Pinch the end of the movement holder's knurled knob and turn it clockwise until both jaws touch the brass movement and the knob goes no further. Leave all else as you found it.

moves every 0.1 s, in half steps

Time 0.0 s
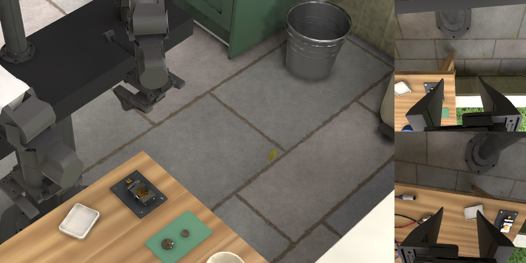C549 R430774445501600500568499573075 L479774511498600498567503574075

R500500500500500500493
R513500509495500497500 L510500510
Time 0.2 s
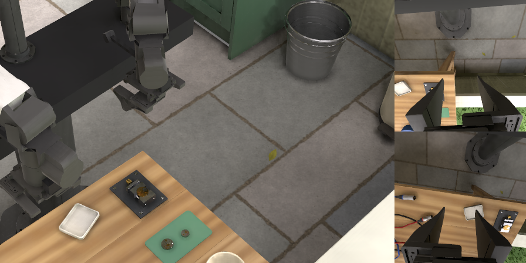C549 R431774445501600500568499573068 L480774511499600499568501573075

R531500526483500493486 L524500527
R554504547471498486500 L544500549
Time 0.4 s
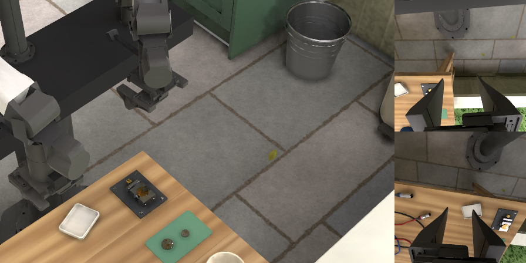C549 R435774448504600494568502573054 L482774515499600500569500573075

R574506565460496481487 L566496568
R586512572457496479500 L576492578
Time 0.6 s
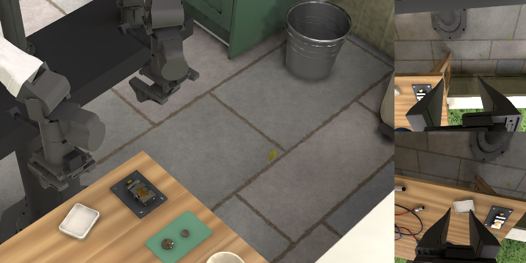C549 R443776455510597480567508574041 L490774522499600500568500573075

R588524573456498481486 L573490583
R590528569456498481500 L571492587
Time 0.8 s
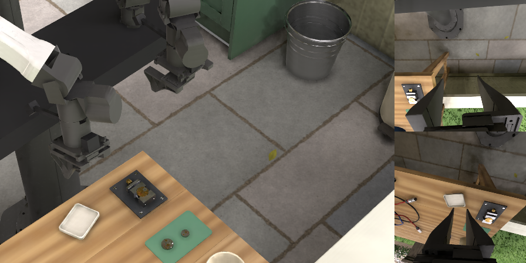C549 R452778462517592466567514573027 L497774530500600500568500573075

R594528567455496478496 L575494588
R595534563453496477500 L567494577
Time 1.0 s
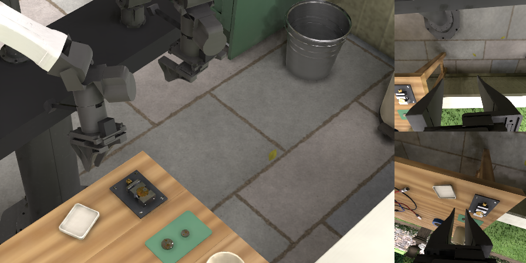C549 R462779469526584453568519571023 L505773538500600500568500573075

R591544559454498480500 L550496559
R577546546460498485500 L530498537
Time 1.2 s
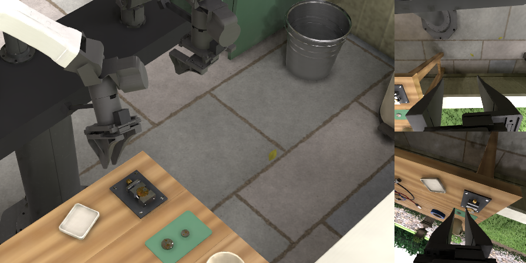C549 R470784474530574441569526568023 L509773543500600500568500573075

R564536533469498486500
R545522522481498490500
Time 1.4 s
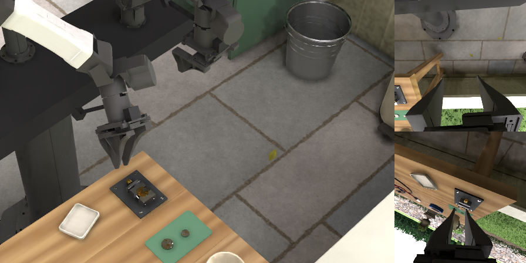C549 R474787476533569435569529566023 L510773544500600500568500573075

R526510512490498493500
hold
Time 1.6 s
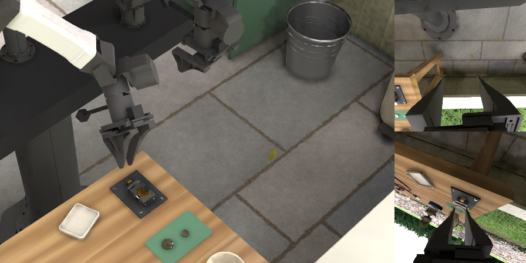C549 R477788478535566433570529566023 L510773544500600500568500573075

hold
R504506497497500501500
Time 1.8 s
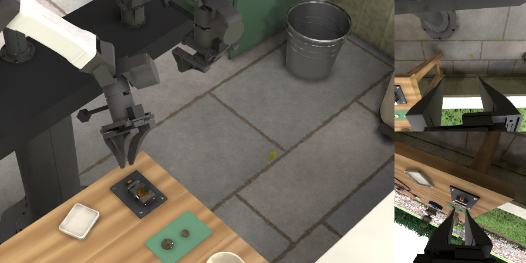C549 R477788478536565433570529566023 L510773544500600500568500573075

R507514490495500504500
R510524485491498509500
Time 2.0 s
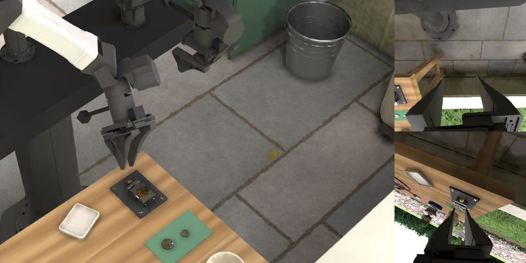C549 R477789477534565433569531565023 L510773544500600500568500573075

R513526480490500510500
R513526475489502508500
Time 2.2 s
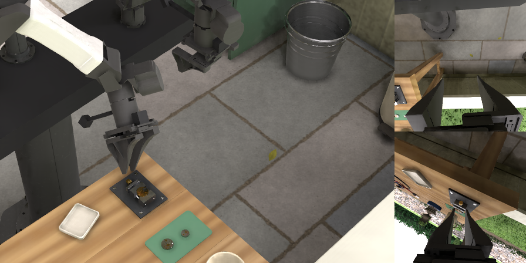C549 R478792476533565431568535565023 L510773544500600500568500573075

R512522474490502506500
R507522479491502509496
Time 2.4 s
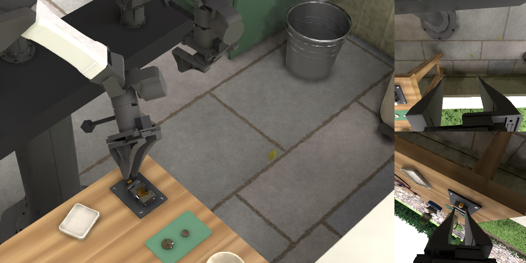C549 R479794473531563429567539563023 L510773544500600500568500573075

R505516482492502507500
R503512486
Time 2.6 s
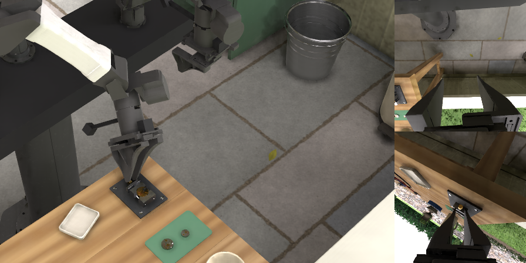C549 R479795473530563428567541563019 L510773544500600500568500573075

R499508488
R499508488496500503500
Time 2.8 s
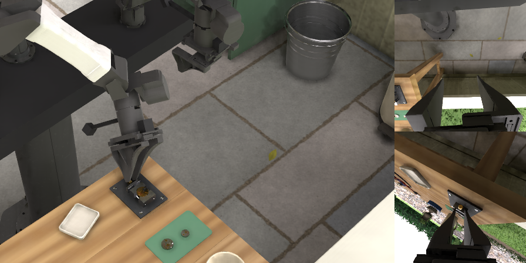C549 R479795473530563428566541563019 L510773544500600500568500573075

hold
hold
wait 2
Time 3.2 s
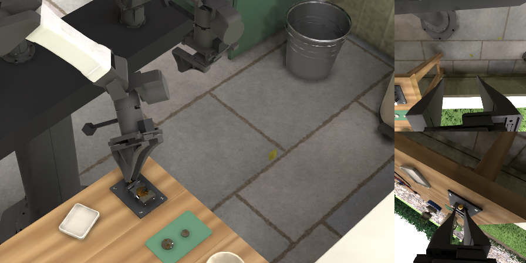C549 R479795473530563428566541563019 L510773544500600500568500573075

R493518492495504502500
R489526494495504504500
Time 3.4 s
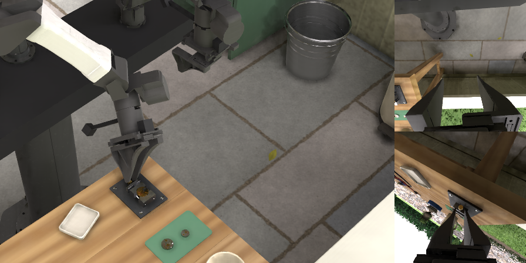C549 R479796473529562427566542562019 L510773544500600500568500573075

R489524494
R490518493
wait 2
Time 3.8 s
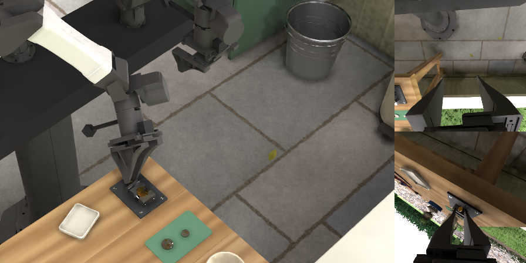C549 R479796473529562427566542562019 L510773544500600500568500573075

R489518494498502504495
hold
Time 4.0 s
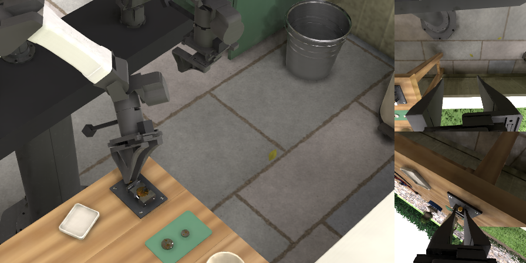C549 R479796473529562427566542562014 L510773544500600500568500573075

hold
R490518493498502504496
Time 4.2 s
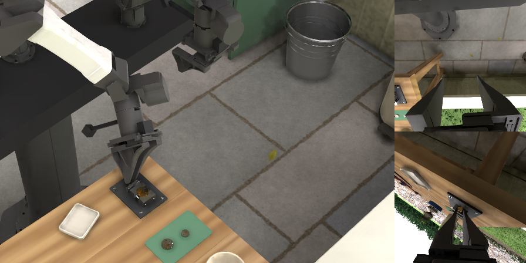C549 R479796473529562427566542562010 L510773544500600500568500573075

hold
R491518495498502504497
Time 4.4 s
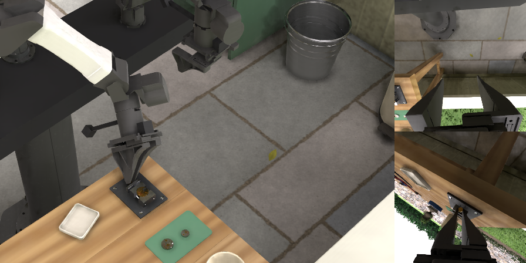C549 R479796473529562427566542562009 L510773544500600500568500573075

hold
hold
R496508495505500496500
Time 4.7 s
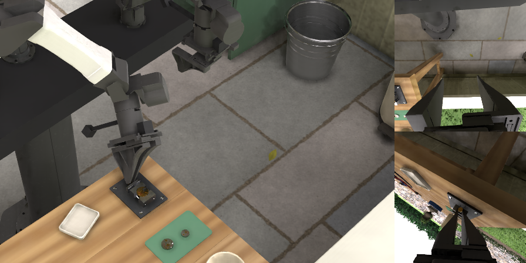C549 R479796473529562427566542562009 L510773544500600500568500573075

R502496496518498480500
R506488497535498464500
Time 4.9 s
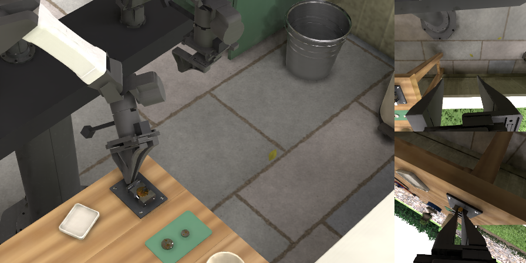C549 R479796472534564431569532565009 L510773544500600500568500573075

R508484498547498451500
R508482498552498442500
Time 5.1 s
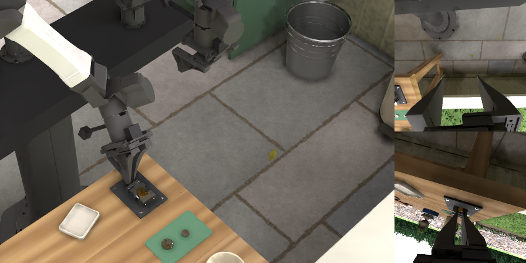C549 R479795472546568442572510569009 L510773544500600500568500573075

R511482497552498437500
R511480497551498439500
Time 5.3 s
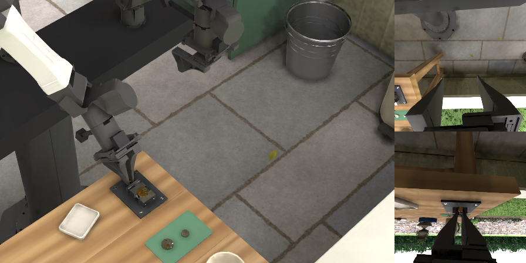C549 R479795472559567455571484569009 L510773544500600500568500573075

R509480496551496439500
R506484497551496439500
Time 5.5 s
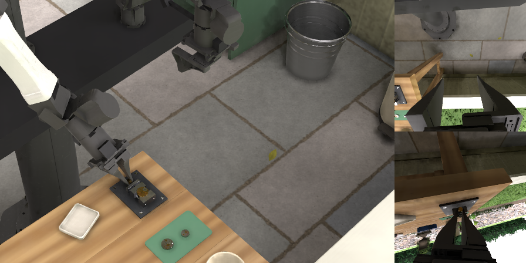C549 R479795472571562467565460565009 L510773544500600500568500573075

R504490497550496441500
R501494498552496442500
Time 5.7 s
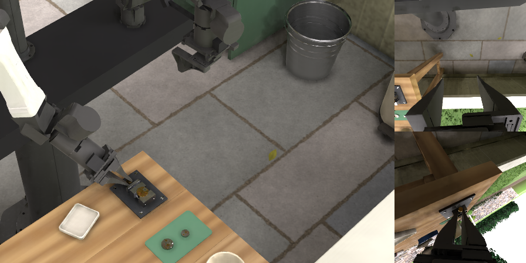C549 R478795471582552477555438557009 L510773544500600500568500573075

R498494499551496444500
R496494500545496451500
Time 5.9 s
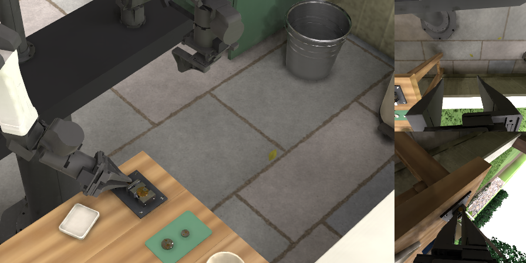C549 R478794471591539486541421545009 L510773544500600500568500573075

R496494500531498464500
R496494500518500480500
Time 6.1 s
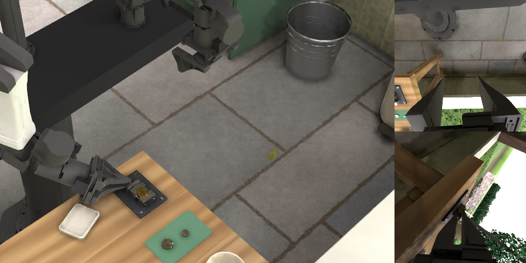C549 R477794472594531490533413538009 L510773544500600500568500573075

R498494499507500490500
hold
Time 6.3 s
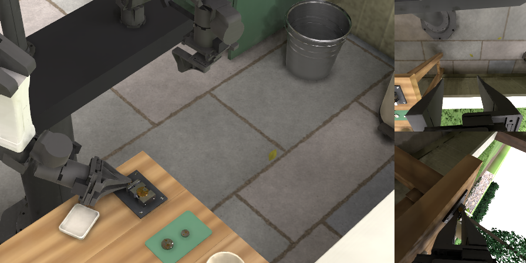C549 R477794471595531490532413537009 L510773544500600500568500573075

hold
R498494499502500496504
hold
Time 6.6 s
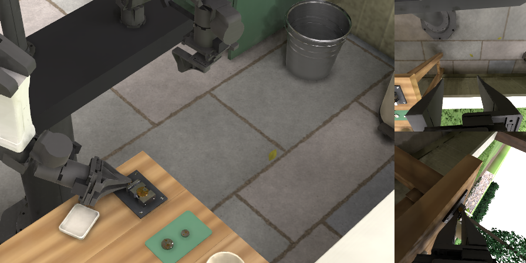C549 R477794471595530490532413537012 L510773544500600500568500573075

hold
hold
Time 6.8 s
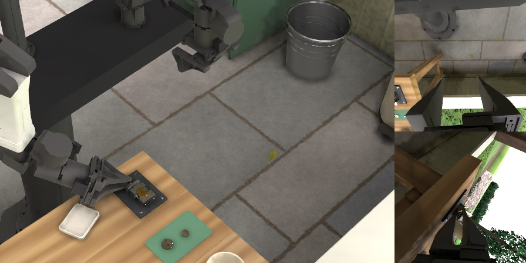C549 R477794471595530491531413537013 L510773544500600500568500573075

R500496500496500503500
R505496503486502513500
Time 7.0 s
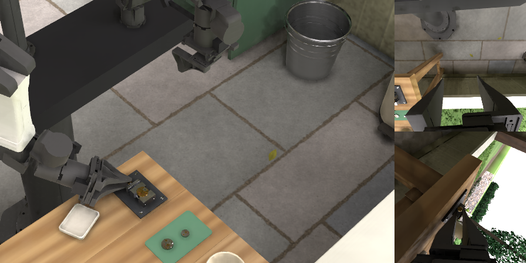C549 R477794472594531490533414538013 L510773544500600500568500573075

R510496503469504528507
R514492503453504545500
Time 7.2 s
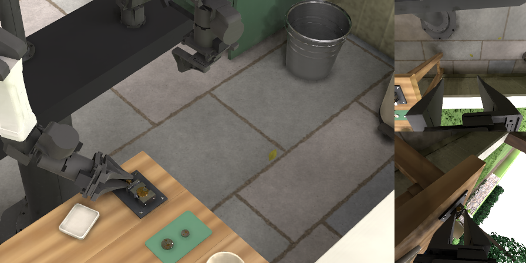C549 R479793472590540485542423547020 L510773544500600500568500573075

R511498501442504560500
R508498498439504562500
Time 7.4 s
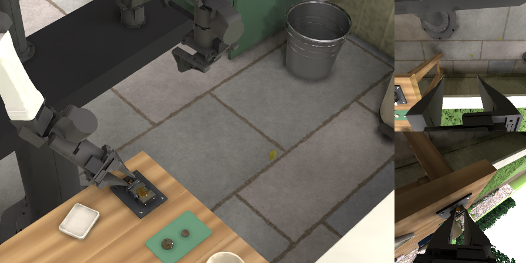C549 R479794473580555475557444559020 L510773544500600500568500573075

R504504497438504564500
R497508496437502566500
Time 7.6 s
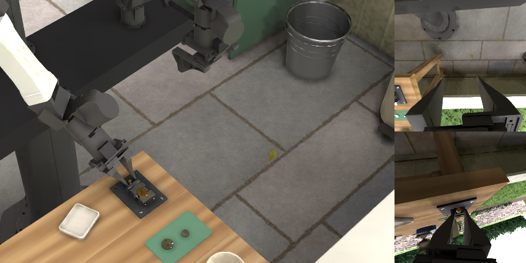C549 R479795473566565462568471567020 L510773544500600500568500573075

R496508498437502566500
R499508502438502564500
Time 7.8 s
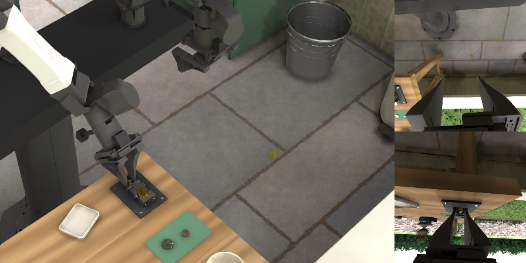C549 R479796473550568447572501570020 L510773544500600500568500573075

R496510503439502567495
R496510503440502565500
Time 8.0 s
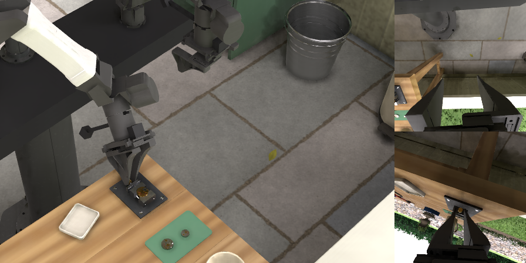C549 R479796473535566433569530566015 L510773544500600500568500573075

R494508499445502559500
R492510498457500545500
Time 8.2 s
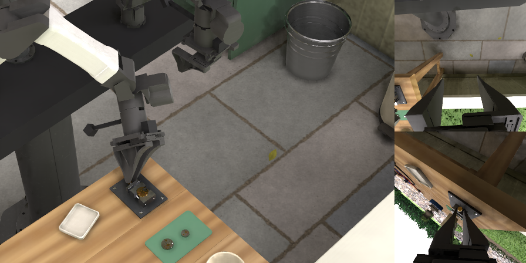C549 R479796473523559422562553558015 L510773544500600500568500573075

R494508499473500529500
R494508499485500515500
